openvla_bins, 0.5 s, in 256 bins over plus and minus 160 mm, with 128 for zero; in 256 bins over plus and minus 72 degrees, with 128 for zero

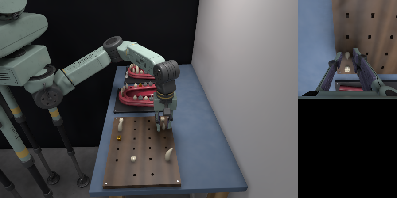R 61 105 799, 1 80 60, -100 3 -2, 30. Camera 584, -1 -80 -59

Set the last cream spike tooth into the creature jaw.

128 131 130 128 128 128 0
